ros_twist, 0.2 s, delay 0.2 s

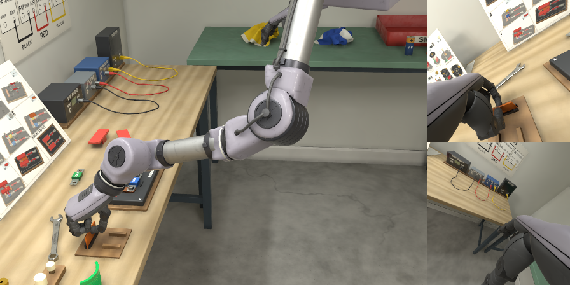R 408 -474 183, 0 0 -100, 100 0 0, 96, tips 15 -12 123, 26 105 124, 5 106 125, -16 106 122, -40 102 103. L 399 567 25, 0 0 -100, -80 -60 0, 0, tips 16 -38 108, 21 -52 109, 5 -43 70, -11 -40 63, -27 -38 57. Base. Camera -303 1189 704, 46 -76 -46, -86 -50 -3

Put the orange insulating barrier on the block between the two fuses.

right_twist: {linear: {x: 0.000, y: 0.000, z: 0.000}, angular: {x: 0.00, y: 0.00, z: 0.00}}
right_gripper: {position: 0.096}
right_thumb: {thumb_x: 0.000, thumb_y: 0.000, thumb_z: 0.000}
right_index: {index_x: 0.000, index_y: 0.000, index_z: 0.000}
right_middle: {middle_x: 0.000, middle_y: 0.000, middle_z: 0.000}
right_ring: {ring_x: 0.000, ring_y: 0.000, ring_z: 0.000}
right_little: {little_x: 0.000, little_y: 0.000, little_z: 0.000}
left_twist: {linear: {x: 0.001, y: 0.001, z: 0.015}, angular: {x: 0.00, y: 0.00, z: 0.00}}
left_gripper: {position: 0.000}
left_thumb: {thumb_x: 0.000, thumb_y: 0.000, thumb_z: 0.000}
left_index: {index_x: 0.000, index_y: 0.000, index_z: 0.000}
left_middle: {middle_x: 0.000, middle_y: 0.000, middle_z: -0.014}
left_ring: {ring_x: 0.000, ring_y: 0.000, ring_z: -0.009}
left_little: {little_x: 0.000, little_y: -0.005, little_z: -0.008}
cmd_vel: {linear: {x: 0.000, y: 0.000}, angular: {z: 0.00}}
